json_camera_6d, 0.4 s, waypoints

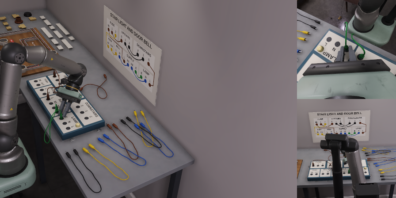R -414 72 1722, -33 94 -13, -92 -29 26, 13. Base. Camera 1168, 9 -80 -59
{"arm": {"position": [-0.414, 0.072, 1.722], "rotation": [-0.201, -0.204, -0.958, -0.923, -0.289, 0.255], "gripper": 0.013}, "base": [0.000, 0.000, 0.000]}

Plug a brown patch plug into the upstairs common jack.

{"arm": {"position": [-0.412, 0.069, 1.723], "rotation": [-0.201, -0.199, -0.959, -0.922, -0.292, 0.253], "gripper": 0.026}, "base": [0.000, 0.000, 0.000]}
